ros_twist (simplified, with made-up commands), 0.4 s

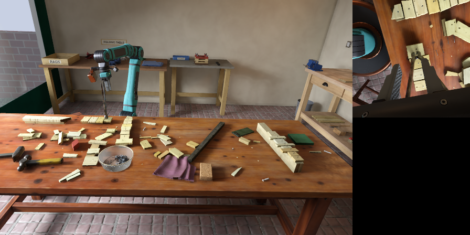R 374 -55 1026, 7 13 -99, 100 2 7, 34. Base. Camera 1882 379 1543, -90 3 -44, 2 100 4

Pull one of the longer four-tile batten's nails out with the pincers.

twist: {linear: {x: 0.036, y: -0.019, z: 0.003}, angular: {x: -0.15, y: 0.13, z: -0.04}}
gripper: {position: 0.101}
cmd_vel: {linear: {x: 0.000, y: 0.000}, angular: {z: 0.000}}
